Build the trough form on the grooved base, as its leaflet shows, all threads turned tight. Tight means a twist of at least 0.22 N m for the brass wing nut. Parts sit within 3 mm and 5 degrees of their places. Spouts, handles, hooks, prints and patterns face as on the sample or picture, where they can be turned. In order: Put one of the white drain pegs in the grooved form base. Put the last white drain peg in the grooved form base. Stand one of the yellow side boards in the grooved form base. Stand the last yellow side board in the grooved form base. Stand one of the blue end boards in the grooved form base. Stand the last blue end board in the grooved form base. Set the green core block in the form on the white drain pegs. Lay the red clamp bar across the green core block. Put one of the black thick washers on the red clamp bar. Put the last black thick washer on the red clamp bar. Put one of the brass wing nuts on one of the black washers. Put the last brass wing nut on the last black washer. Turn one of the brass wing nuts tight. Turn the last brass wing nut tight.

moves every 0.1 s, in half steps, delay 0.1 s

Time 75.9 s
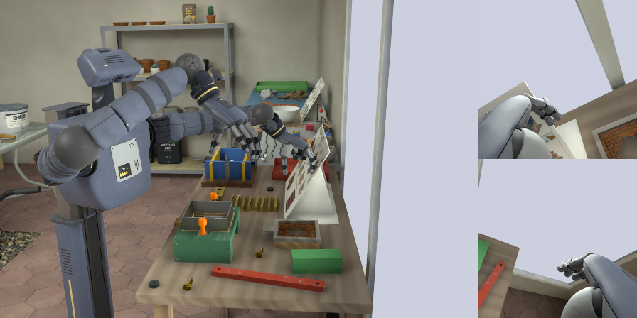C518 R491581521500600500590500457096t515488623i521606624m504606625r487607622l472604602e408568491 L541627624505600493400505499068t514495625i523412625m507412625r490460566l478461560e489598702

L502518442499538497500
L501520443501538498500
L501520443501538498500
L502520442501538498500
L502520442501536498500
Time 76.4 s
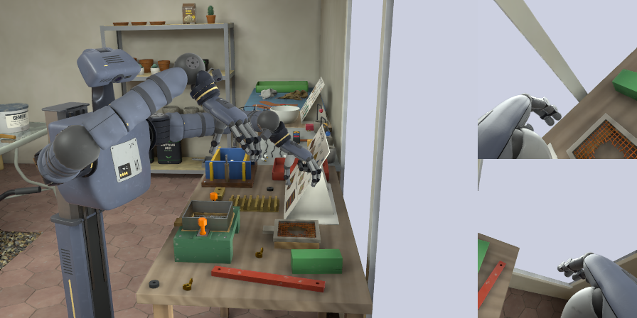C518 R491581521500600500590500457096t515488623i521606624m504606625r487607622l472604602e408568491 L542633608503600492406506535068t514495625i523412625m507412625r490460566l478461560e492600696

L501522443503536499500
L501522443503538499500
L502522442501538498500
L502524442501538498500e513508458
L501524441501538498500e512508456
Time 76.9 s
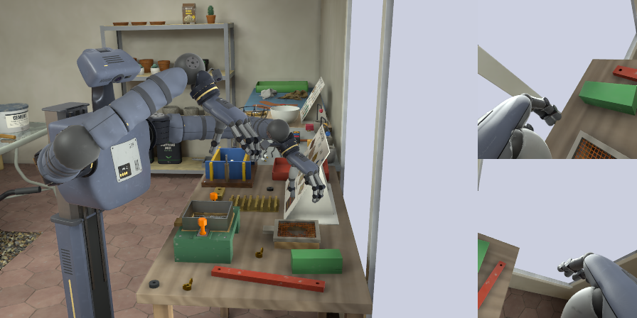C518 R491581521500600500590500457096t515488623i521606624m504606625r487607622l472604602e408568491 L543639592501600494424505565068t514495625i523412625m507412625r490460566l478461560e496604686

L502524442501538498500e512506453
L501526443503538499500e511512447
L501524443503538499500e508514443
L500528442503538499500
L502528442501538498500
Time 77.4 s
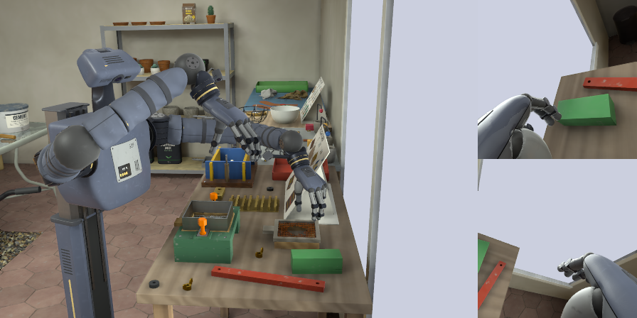C518 R491581521500600500590500457096t515488623i521606624m504606625r487607622l472604602e408568491 L543645576500600496452503588068t514495625i523412625m507412625r490460566l478461560e499606672

L502530442501538498500
L502530442504538498500
L501532443504536498500
L500534445503534499500
L500534457503528499500
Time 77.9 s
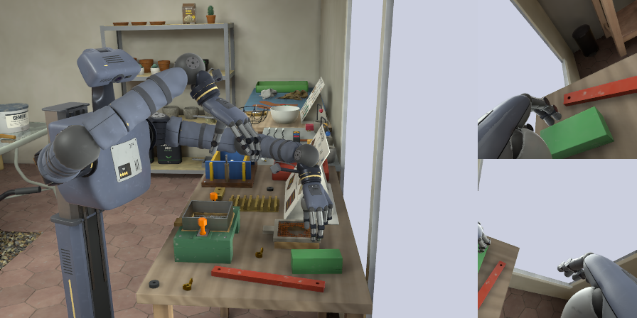C518 R491581521500600500590500457096t515488623i521606624m504606625r487607622l472604602e408568491 L544654561499600499486501599068t514495625i523412625m507412625r490460566l478461560e499610651

L501528469501520498500
L503516485499510497500
hold
L501500503
L501500503500500500500
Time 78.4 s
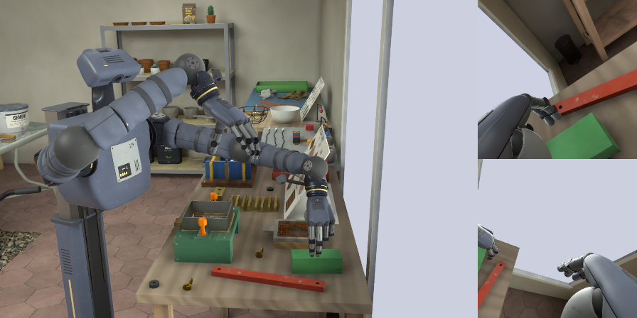C518 R491581521500600500590500457096t515488623i521606624m504606625r487607622l472604602e408568491 L544660553500600500502500600068t514495625i523412625m507412625r490460566l478461560e497612637

hold
hold
L497512501
L497526501
L499534502
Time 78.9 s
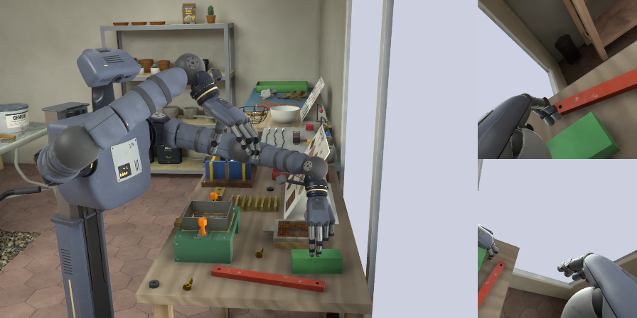C518 R491581521500600500590500457096t515488623i521606624m504606625r487607622l472604602e408568491 L544661554500600500502500600068t514495625i523412625m507412625r490460566l478461560e497612638

L500532500
L500530500
L497526501
L497514501
hold
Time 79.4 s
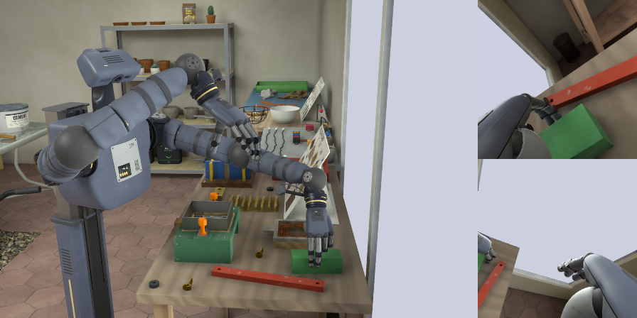C518 R491581521500600500590500457096t515488623i521606624m504606625r487607622l472604602e408568491 L544669554500600500502500600068t514495625i523412625m507412625r490460566l478461560e495617637

hold
Lt501494499i500509500m500508500
Lt501491499i500513500m500512500
Lt500490500i500512500m500512500
Lt500496500i500505500m500505500
Lt500490500m499503499r500499499l500500499
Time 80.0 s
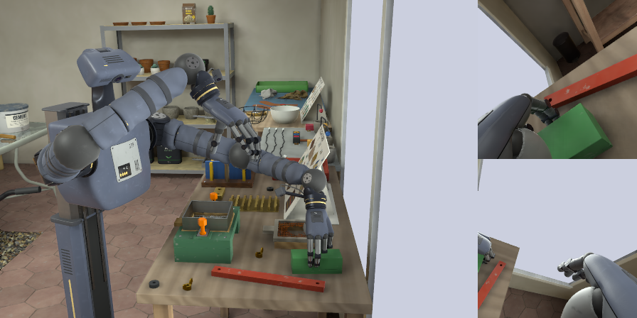C518 R491581521500600500590500457096t515488623i521606624m504606625r487607622l472604602e408568491 L544669554500600500502500600053t515489624i523422625m507421626r490460566l478461560e495617637

L502500501t501478497i499508499m499508497r500500497l501500497
Lt502469494i499513498m499512496
Lm500513496r500500497l501499497
L500486500t502470493i499516497m500516496r500500497l501499497
L498462499r500500497
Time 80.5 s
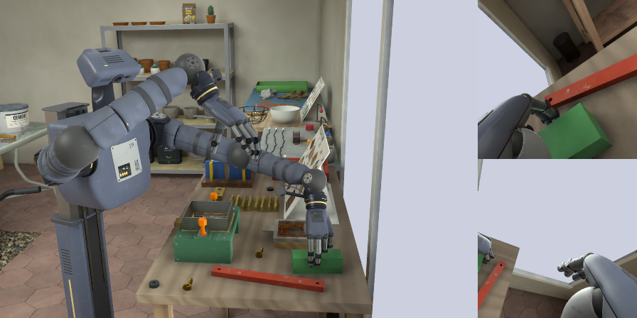C518 R491581521500600500590500457096t515488623i521606624m504606625r487607622l472604602e408568491 L544669554500600500502500600050t515487624i523422625m507421625r490460562l479461556e495617637

L498430499r500500497l500500498e511462512
L497404501
L499388502m499515496r500499497l500500498
L500386500
L500386500
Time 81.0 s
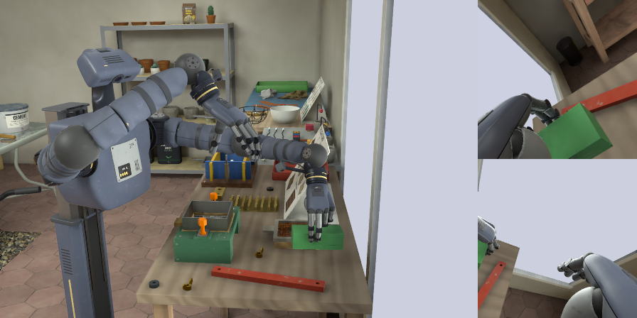C518 R491581521500600500590500457096t515488623i521606624m504606625r487607622l472604602e408568491 L544647554500600500501500600050t515487624i524422625m507422625r490460558l479460553e498607639

L499386504t503470494r499499499l500499499
L499388516500498500500e502440504
L502392533500494500500e504440524
L507400552500490500500r500499499l500499499
L509412570500486500500
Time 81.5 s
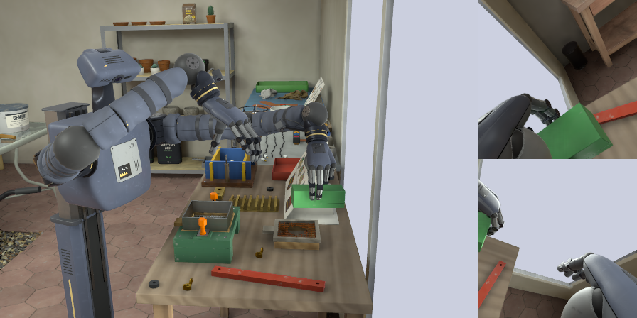C518 R491581521500600500590500457096t515488623i521606624m504606625r487607622l472604602e408568491 L544617558500600500499500600050t515487624i524422625m506422625r490459557l478459552e499592640

L511430586500484500500
L510442595500482500500
L507454603502482501500
L505464609502480501500e496488598
L503472609500480500500
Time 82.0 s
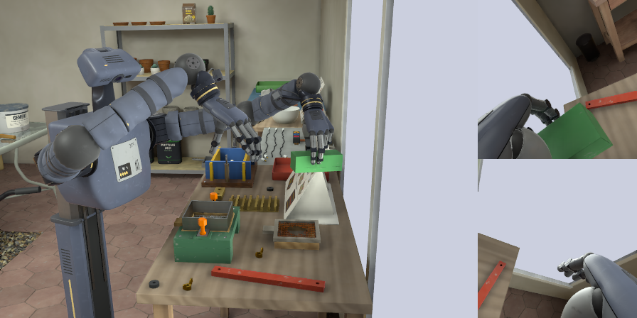C518 R491581521500600500590500457096t515488623i521606624m504606625r487607622l472604602e408568491 L547601583500600500482500598050t516487624i524422625m506422625r490458556l478458551e500586660

L501480611500480500500
L499488612502478501500
L496492612502478501500
L494496611502480501500
L491500612503480499500
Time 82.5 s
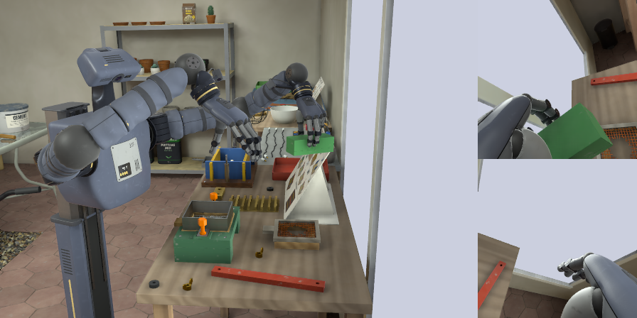C518 R491581521500600500590500457096t515488623i521606624m504606625r487607622l472604602e408568491 L546597614500600500463500593050t516487624i524422625m506422625r490458556l478458551e496587687

L487504611501478498500e457508587
L484506612500478500500e451508585
L483508611500478500500e448514579
L481512609500480500500e445516574
L478514610502480501500e436514573
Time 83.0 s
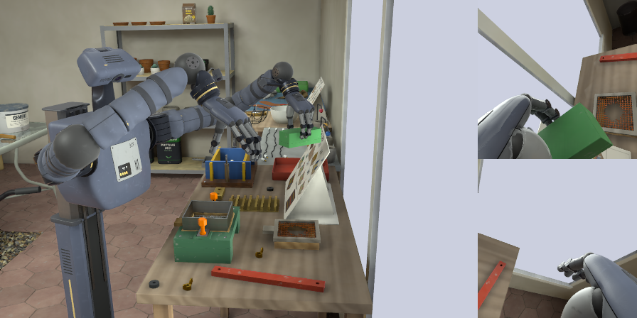C518 R491581521500600500590500457096t515488623i521606624m504606625r487607622l472604602e408567491 L542600644501600501445500583050t516487624i524422625m506422625r490458556l478458551e483590710

L475514608502480501500
L471516606500478500500
L470518605500478500500
L467522605503480499500
L465524604503480499500
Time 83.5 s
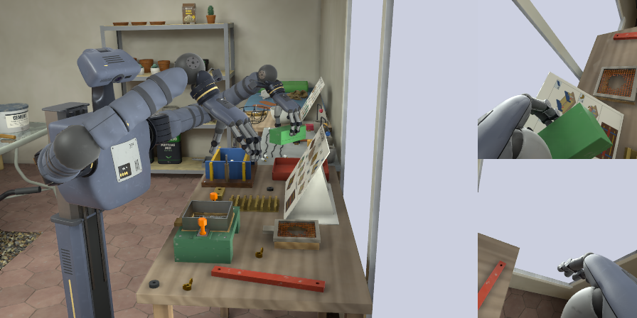C518 R491581521500600500590500457096t515488623i521606624m504606625r487607622l472604602e408568491 L535605673500600501429500571050t516487624i524422625m506422625r490458556l478458551e464594728

L462524602500480500500
L460526601500480500500t501470493r500499500
L457526599500480500500e414512532
L454528599502478501500e414512525
L454530596502478501500e414512515
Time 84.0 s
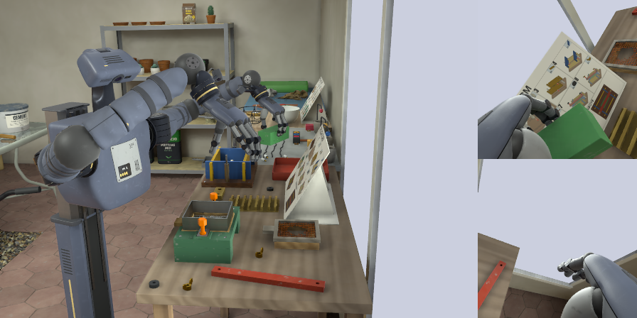C518 R491581521500600500590500457096t515488623i521606624m504606625r487607622l472604602e408568491 L524612701501600501417500556050t515487624i524422625m506422625r490457556l478458551e440596739

L452532595503480499500e416510512
L450534594501480498500e419514507
L447534592500480500500
L445536591500480500500
L445538588501480498500
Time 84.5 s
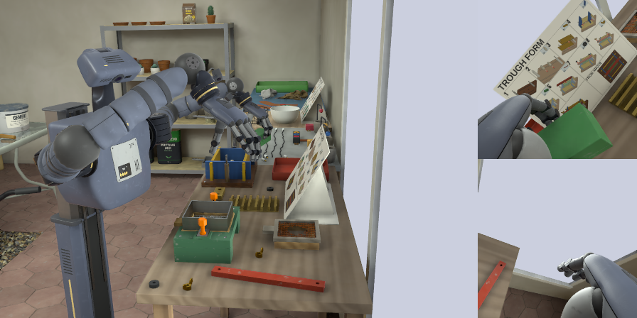C518 R491581521500600500590500457096t515488623i521606624m504606625r487607622l472604602e408568491 L510622726500600502408500539050t515487624i524422625m506422625r490457556l478458551e417600742

L443542587503480499500
L442544584502480501500e434522488
L442546581500482500500
L441550579500482500500
L442556577502482501500
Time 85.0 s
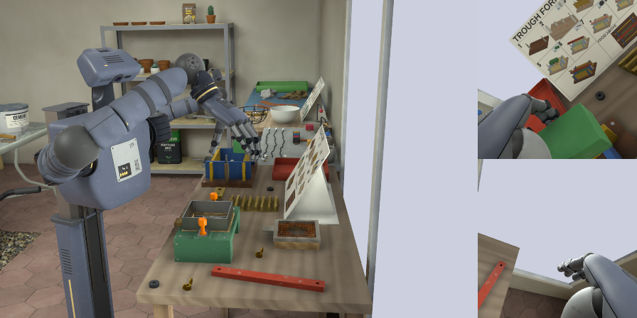C518 R491581521500600500590500457096t515488623i521606624m504606625r487607622l472604602e408568491 L494634749501600502402500522050t515487624i524422625m506422625r490457556l478458551e398605739

L445560569503482499500
L455558554501486498500
L470552535500492500500
L486536517500496500500
L494516506
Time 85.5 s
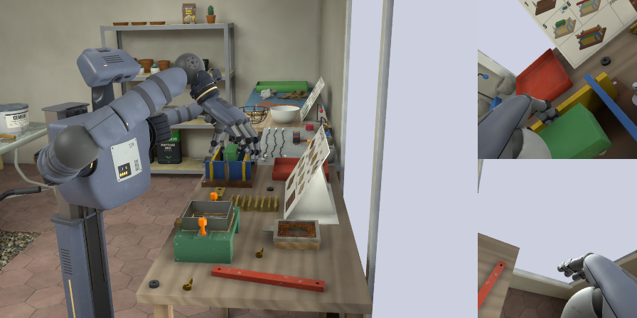C518 R491581521500600500590500457096t515488623i521606624m504606625r487607622l472604602e408568491 L482650764501600503400500509050t515487624i524422625m506422625r490457556l478458551e388611735

hold
hold
hold
hold
L501504498
L501510498500502500500
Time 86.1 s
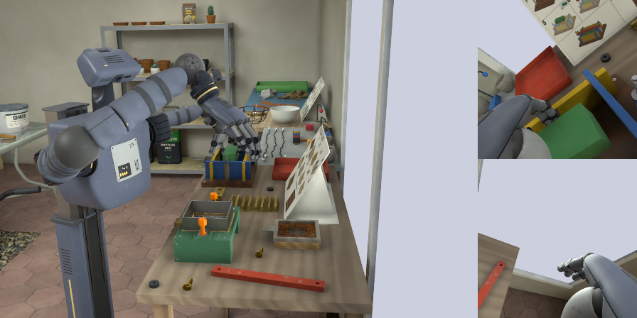C518 R491581521500600500590500457096t515488623i521606624m504606625r487607622l472604602e408568491 L482651764501600503400500509050t515487624i524422625m506422625r490457556l478458551e387612734

L498512499
L498512499
L500512500
L500510500t503470493i498516497
L500512500
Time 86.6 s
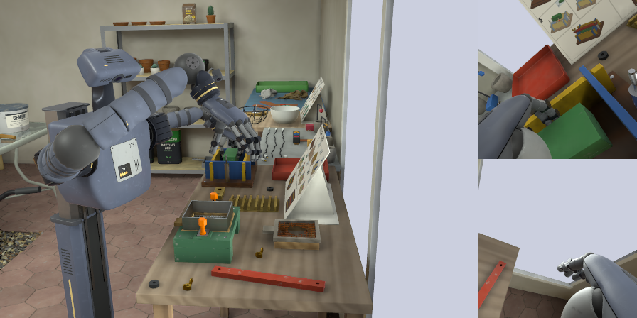C518 R491581521500600500590500457096t515488623i521606624m504606625r487607622l472604602e408568491 L482654764501600503400500510050t515487624i524422625m506422625r490457556l478458551e387613734

L498512499
L498506499
hold
L500500500
Le503508499
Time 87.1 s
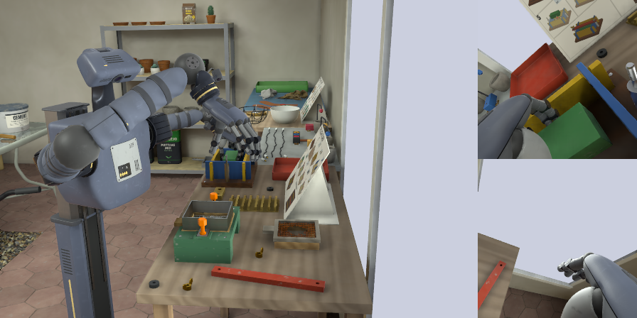C518 R491581521500600500590500457096t515488623i521606624m504606625r487607622l472604602e408568491 L482657764501600503400500510050t515487624i523422625m506422625r490457556l478458551e387614734

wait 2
L500502500t501477496i499512498m500511497
Lt500492499i500504499m500504499
Lt500501500i500499500m500499500
Lt500502500i500498500m500498500
Lt500503500i500497500m500497500
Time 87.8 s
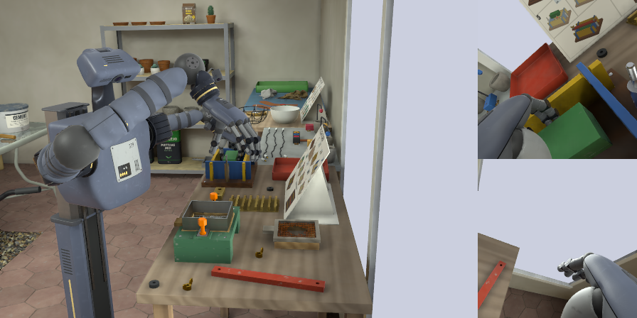C518 R491581521500600500590500457096t515488623i521606624m504606625r487607622l472604602e408568491 L482657764501600503400500510054t515489624i523421625m506421625r490457556l478458551e387615734

Lt500503500i500496500m500496500
Lt500506500i500492500m500493500r500501502l501502502
Lt500504500i500495500r500502506l501502505
Lt500502500r500501504l500501504
Lr500501502l500501503
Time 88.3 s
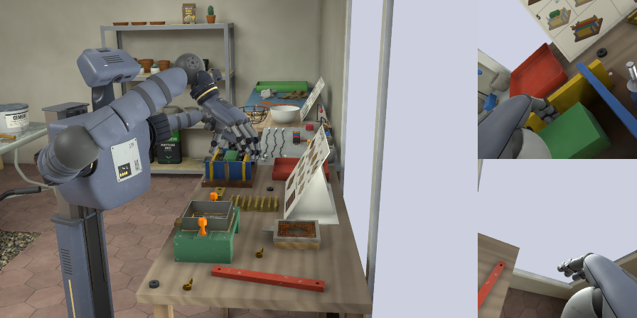C518 R491581521500600500590500457096t515488623i521606624m504606625r487607622l472604602e408568491 L482657764501600503400500510067t515495624i523413625m506413625r490459560l479460554e387615734

Lt500499500i501500500r500500502l500500502
hold
Lr500500502l500500502
Lr500500502
Lr500500502l500500502
L500496500t500498500i500501500r500501503l501500502
L500478500t500494500i500503500m500502499r500501501l501500501
L499458497t500498500i500501500m500502500r500501501
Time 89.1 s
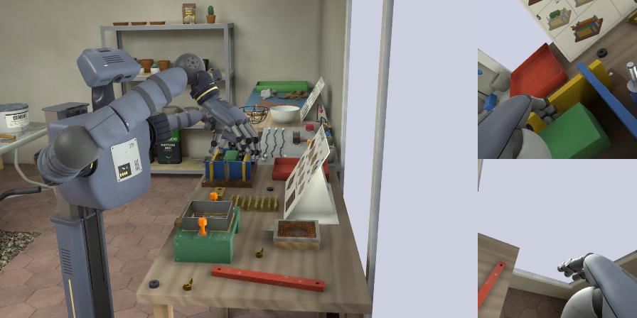C518 R491581521500600500590500457096t515488623i521606624m504606625r487607622l472604602e408568491 L482656764501600503400500510065t515493624i524414625m506413625r490460565l479461559e387615734

L505440482499504502500
L512430460499510502500
L522438433500516500500
L528454413500520500500
L530468403500522500500
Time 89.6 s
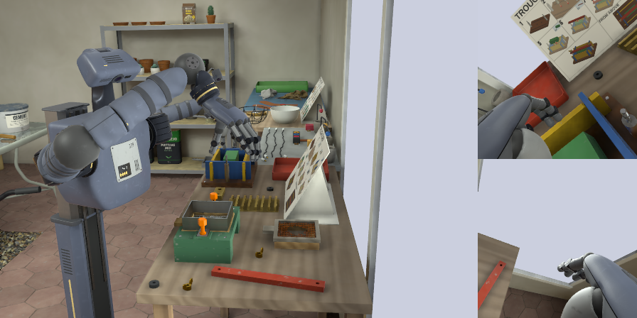C518 R491581521500600500590500457096t515488623i521606624m504606625r487607622l472604602e408568491 L486641753501600503402500518062t515491624i524415625m506415625r490460566l479461559e388609735

L531478398500524500500
L529486397499524502500e529500510
L527490396499524502500
L527494396500524500500
L526498395498524499500
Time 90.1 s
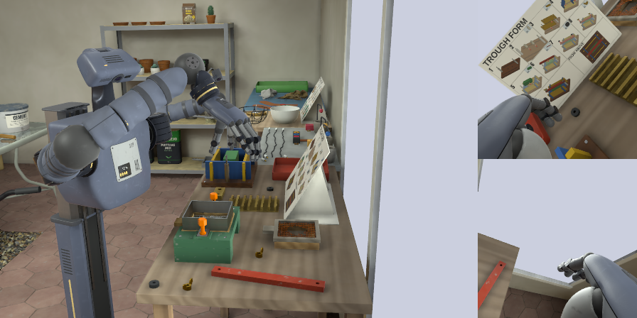C518 R491581521500600500590500457096t515488623i521606624m504606625r487607622l472604602e408568491 L494636726500600503408499540062t515491624i524415625m506415625r490460566l479461559e395606738

L524500394497524501500
L524500394499524502500e557496511
L523502396500524500500
L521504394498524499500
L520508393498524499500
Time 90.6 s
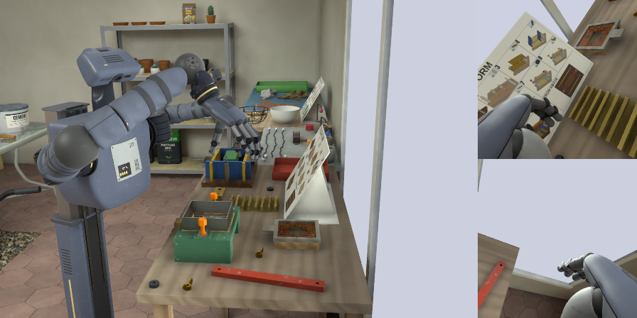C518 R491581521500600500590500457096t515488623i521606624m504606625r487607622l472604602e408567491 L501636697501600503419499559062t515491624i524415625m506415625r490460566l479461559e409604741

L520508393500524500500
L517508394500524500500e587492495
L517508394499524502500e592492491
L515508393497524501500e596488481
L512512393498524499500
